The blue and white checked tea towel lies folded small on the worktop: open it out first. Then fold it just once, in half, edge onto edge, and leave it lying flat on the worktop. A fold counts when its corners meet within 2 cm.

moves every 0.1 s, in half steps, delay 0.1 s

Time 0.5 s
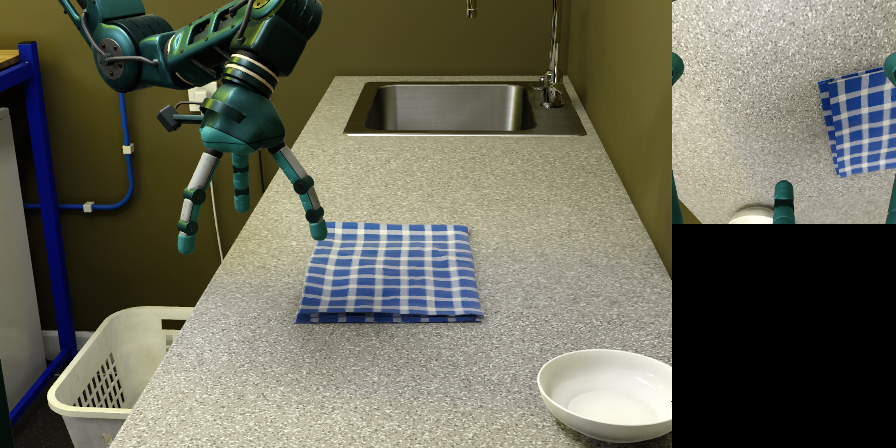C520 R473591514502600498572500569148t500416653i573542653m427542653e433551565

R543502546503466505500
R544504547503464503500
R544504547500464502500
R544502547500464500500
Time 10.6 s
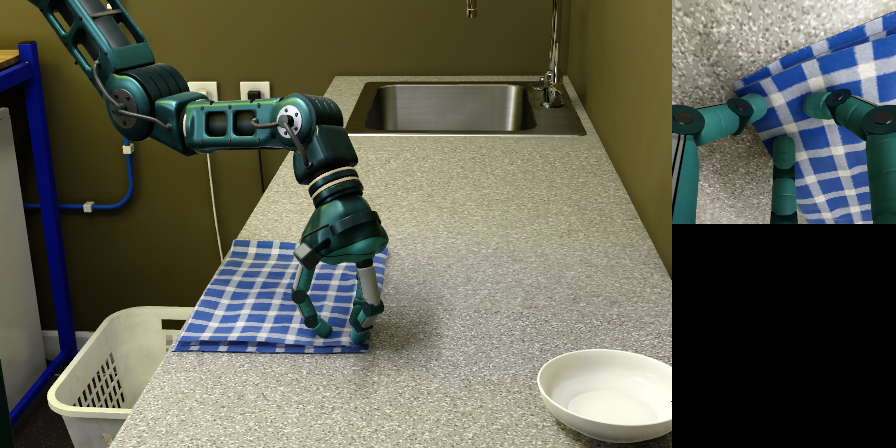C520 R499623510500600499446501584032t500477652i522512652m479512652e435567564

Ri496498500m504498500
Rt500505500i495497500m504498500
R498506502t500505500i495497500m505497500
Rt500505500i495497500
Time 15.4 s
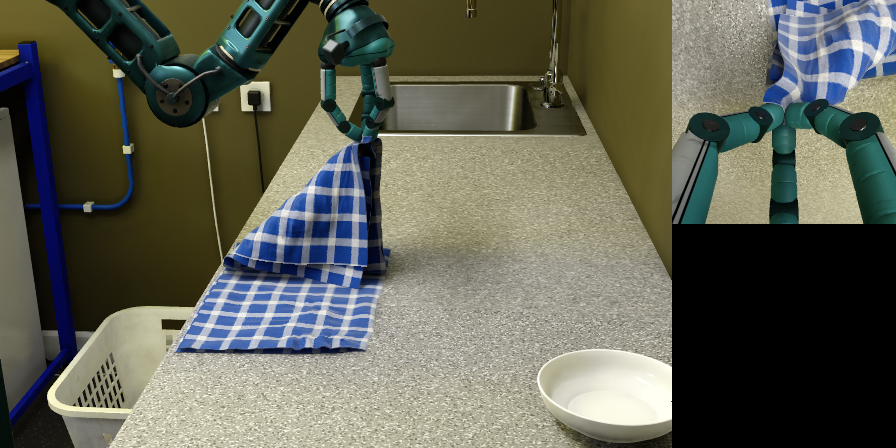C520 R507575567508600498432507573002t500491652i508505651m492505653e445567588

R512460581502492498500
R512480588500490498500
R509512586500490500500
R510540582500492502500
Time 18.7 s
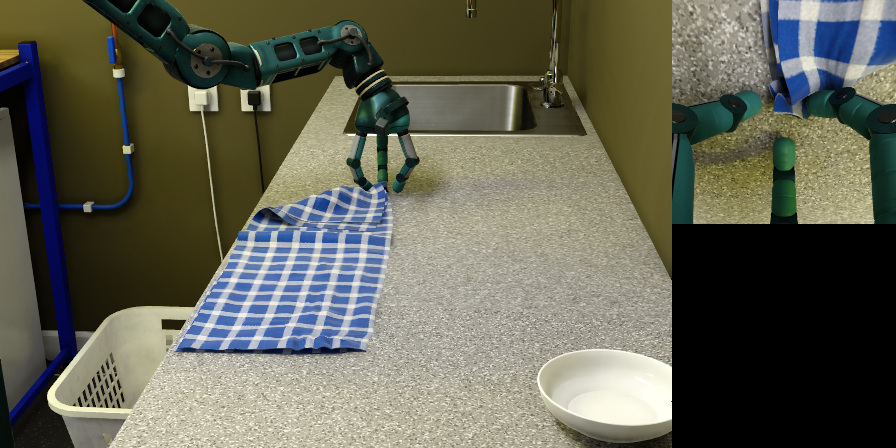C520 R516623649500600500415500553041t500472653i527515653m476514652e443563627

hold
R500498500i500500501m501500500
R500488500i499499500
R500474498i498499500
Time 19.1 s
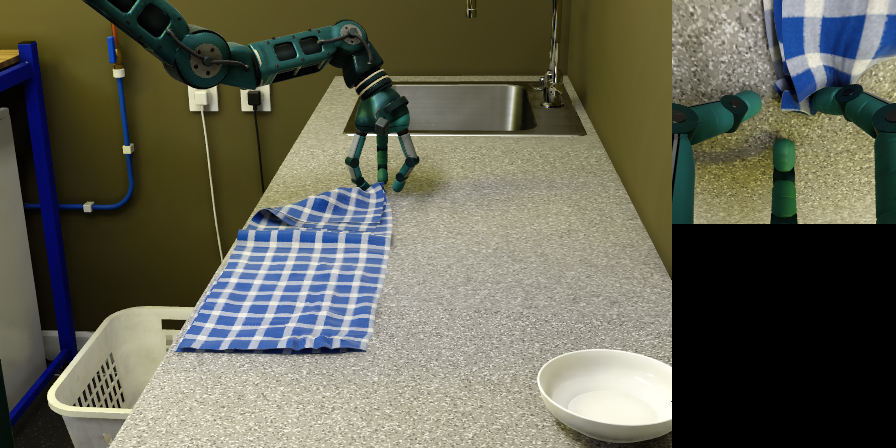C520 R516623649500600500416500553043t500472653i529516653m476514652e443563627

R495460489i497498499
R492454475i497498500
R485466450i497498500
R479482427
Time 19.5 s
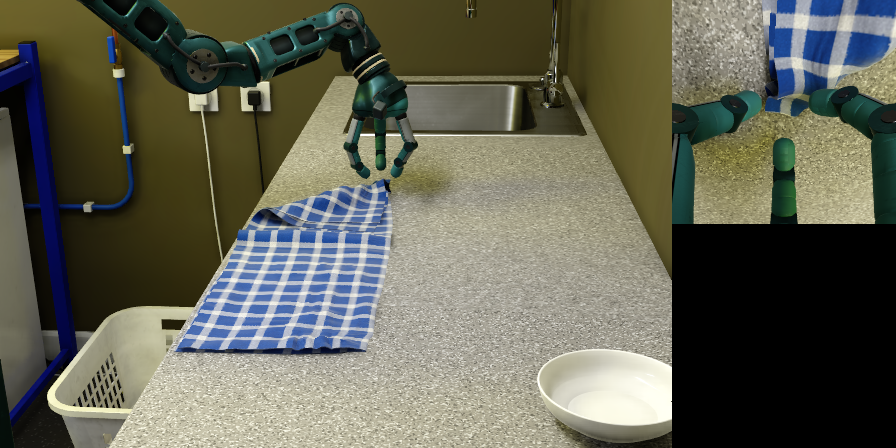C520 R514614643501600500416500554040t500472653i525514653m476514652e440566623

R474494414
R474498412
R473502416
R477502425
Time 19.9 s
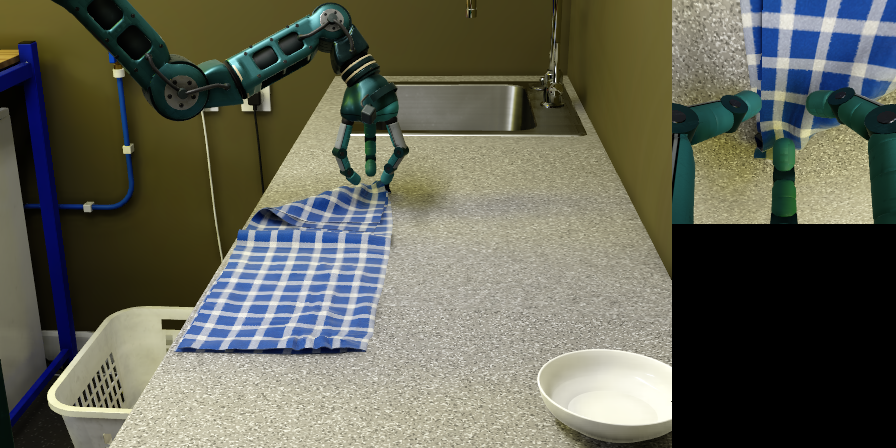C520 R508613625500600500416500553039t500472653i524514653m476514652e434574613

R482500438
R485500452
R492500473
hold
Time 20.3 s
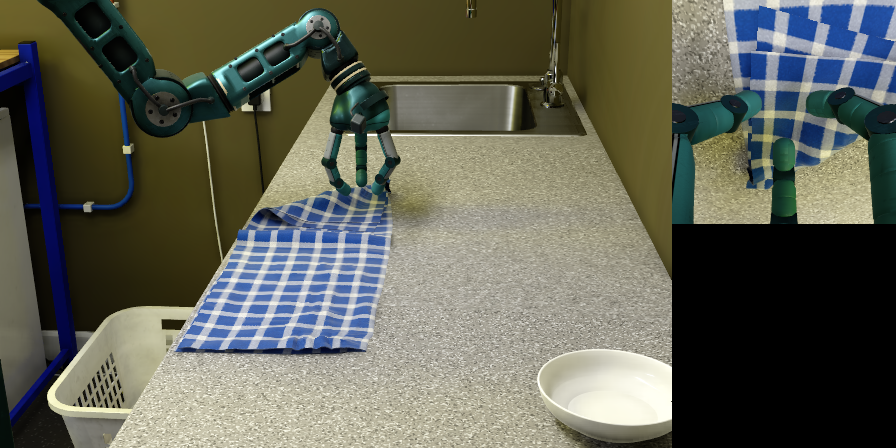C520 R505613615500600500415500553039t500472653i524514653m476514652e430577609

hold
hold
hold
R499518496
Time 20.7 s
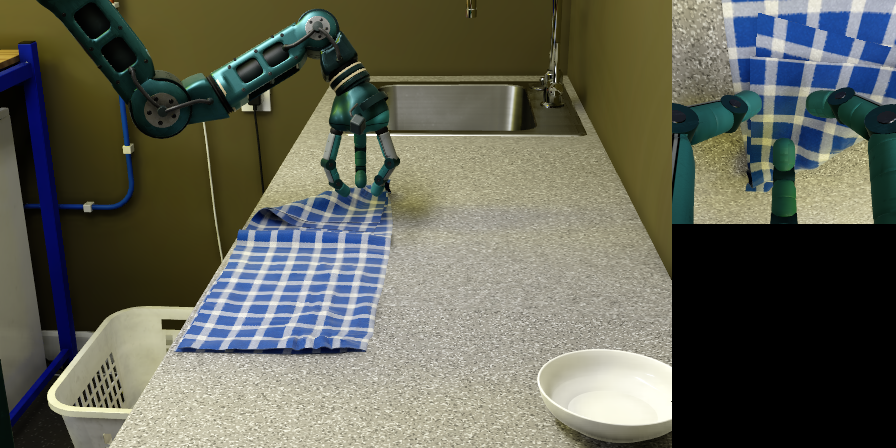C520 R505613615500600500415500553039t500472653i524514653m476514652e430578608

R497536495
R497540495
R497532497
R500528498
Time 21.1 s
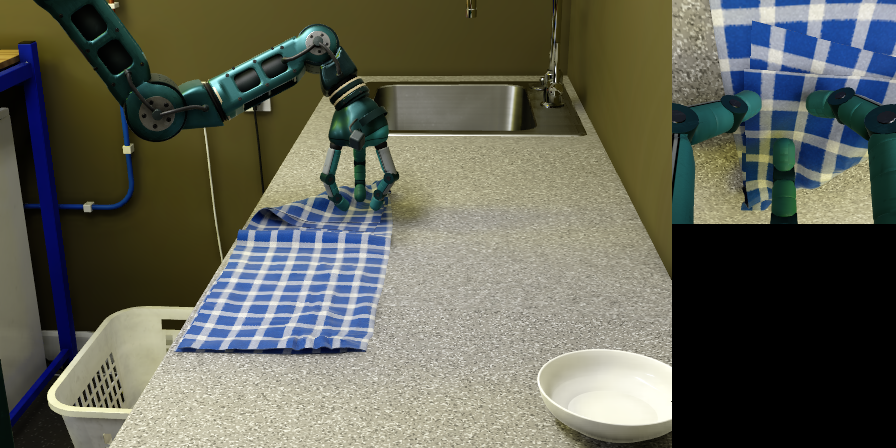C520 R505620614500600500415500553039t500472653i524514653m476514652e428579608

R500524500
R500514500
R500506500
hold
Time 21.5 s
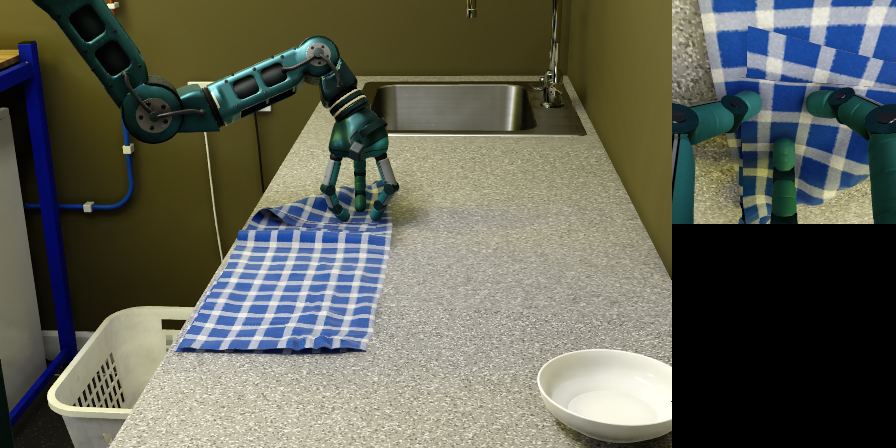C520 R505623614500600500416500554039t500472653i524514653m476514652e427579607

hold
Rt500505500i496497500m504498500
hold
Rt500505500i495497500m504498500
Rt500505500i495497500m504498500
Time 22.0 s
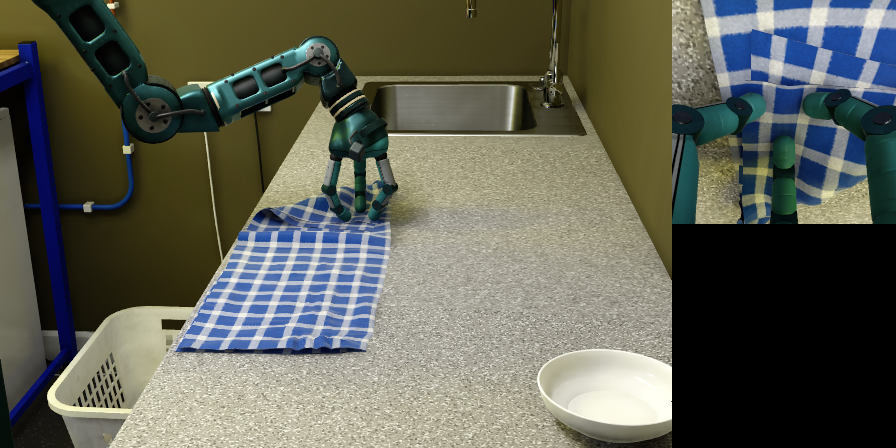C520 R505623614500600500416500554032t500476653i521512653m479512652e427579607

Rt500505500i495497500m504498500
Rt500506500i495497500m504498500
Rt500506500i495497500m504497500
Rt500506499i494497499m505497500
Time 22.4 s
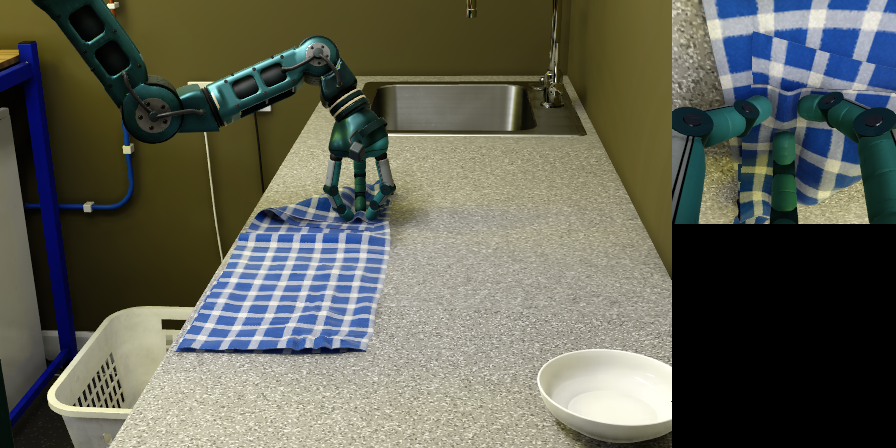C520 R505623614500600500416501554021t500482653i517510653m483510653e427579607

Rt500507499i494496499m505497500
Rt500506499i494496499m505497499
R500504502t500505500m505497500
Rt500505500i499499499m505497500
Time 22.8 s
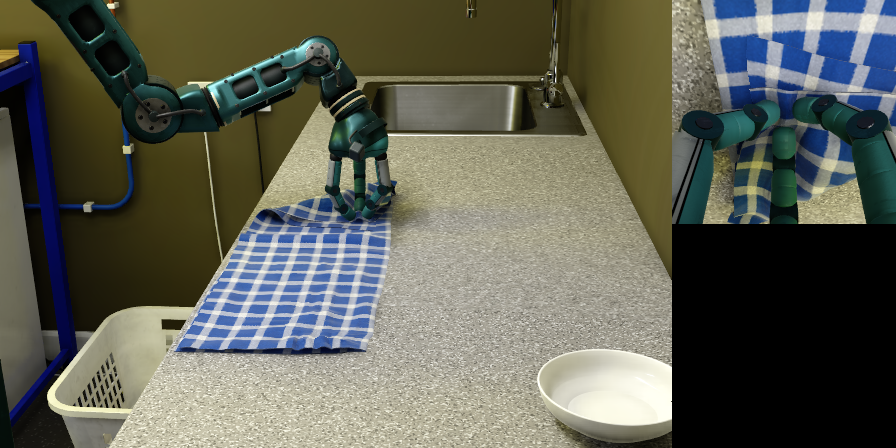C520 R505623614500600500416500554010t500488653i513508653m489506653e427579607

Rt500505500m504497500
Rt500507499m505497499
Rt500502499m506497499
Rm506496499
Rt500506497i496498498m505497497
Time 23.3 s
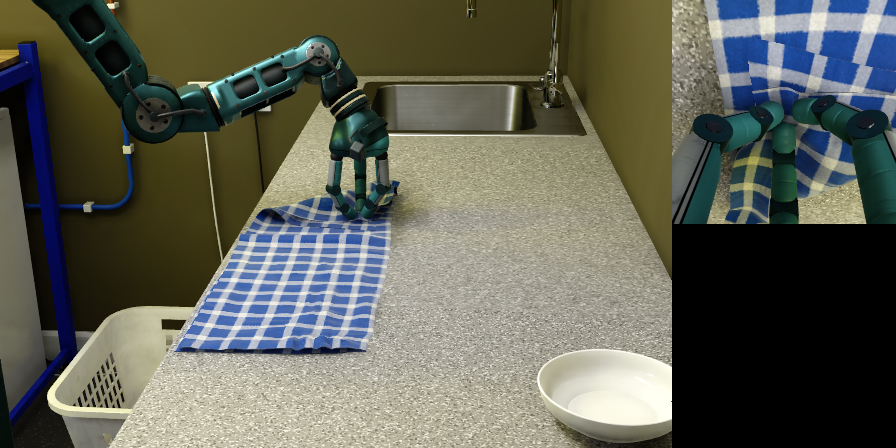C520 R505623614501600500416501553007t500490654i513508652m492505654e427579607

Rt500511495i491495495m510494493
Rt500515493i487492493m515491490
Ri488493493m516491490
Rt500514493
hold
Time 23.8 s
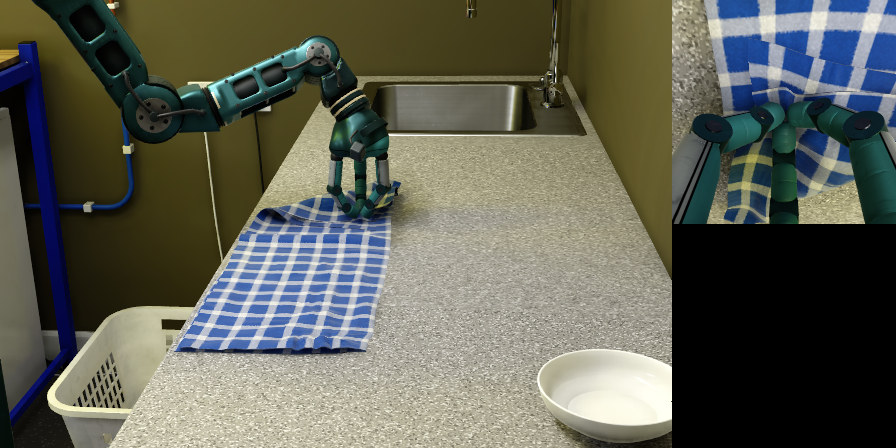C520 R505623614501600500415501553003t500491653i510506651m492505653e427579607

hold
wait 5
R494496508
R487486513
R482474520
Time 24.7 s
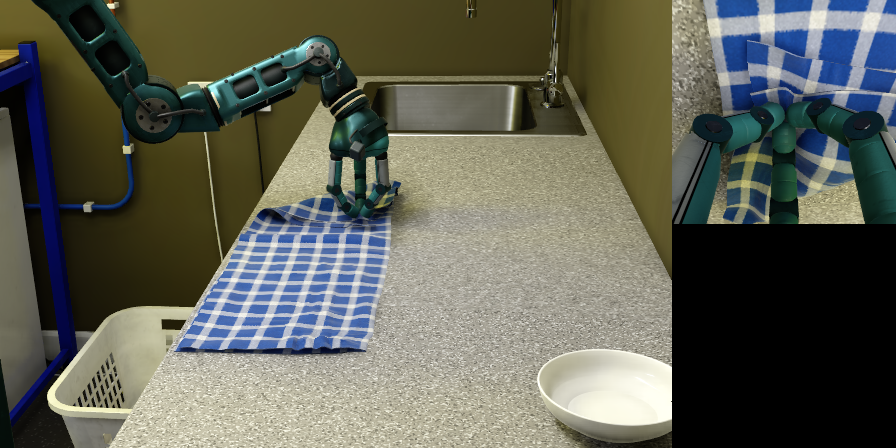C520 R504622615500600500416500554002t500491653i509505650m492505653e427579608

R481464525
R480460527
R481464525
R489478515
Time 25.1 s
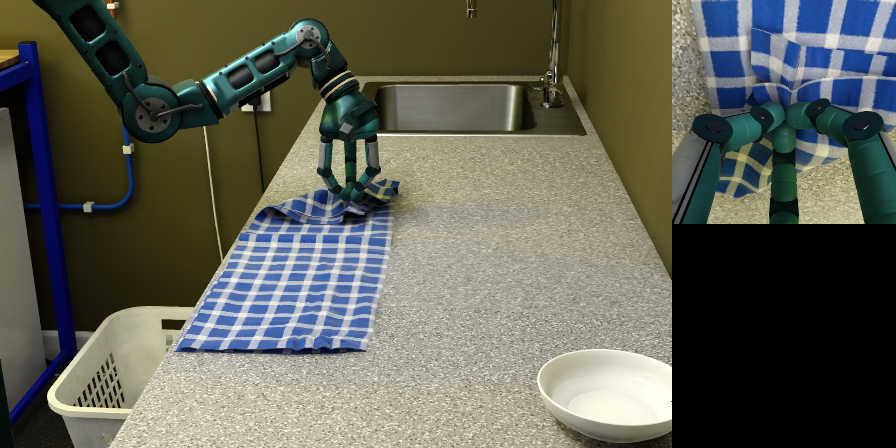C520 R500615620500600500416500554002t500491653i509505650m492505653e426579610

R497492507
hold
hold
R507516486
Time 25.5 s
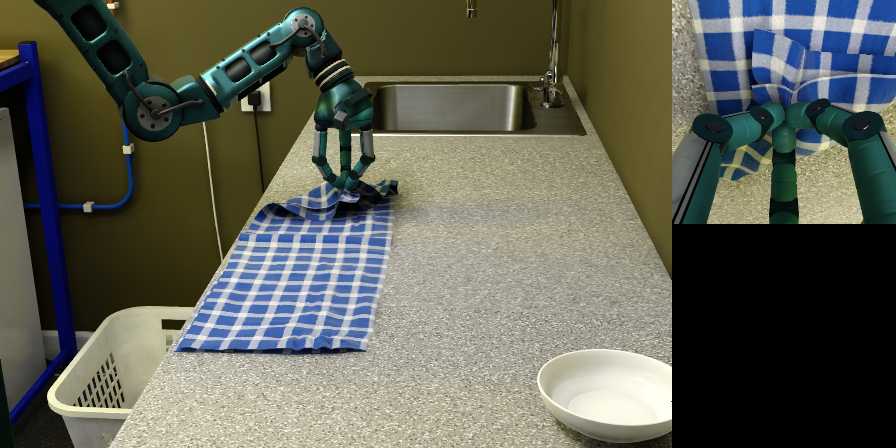C520 R500613621500600500416500554002t500491653i509505650m492505653e426579611

R514530472
R516536470
R513532476
R509528484
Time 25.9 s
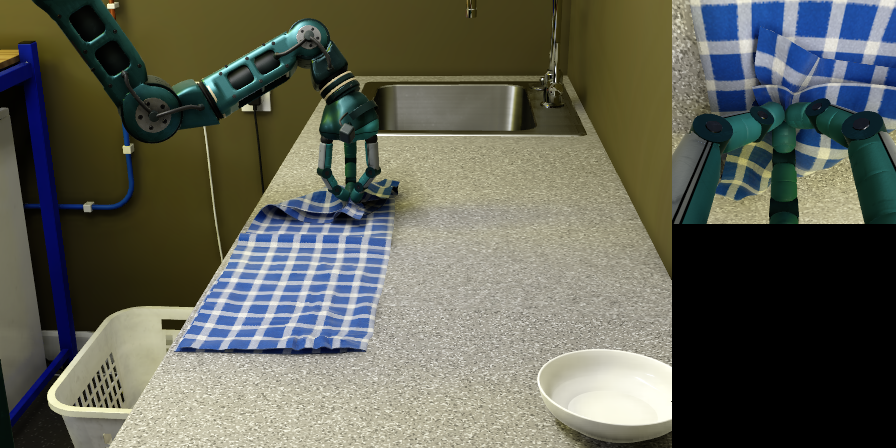C520 R502618617500600500416500553002t500491653i509505650m492505653e426579609

R504522491
R501514496
hold
hold
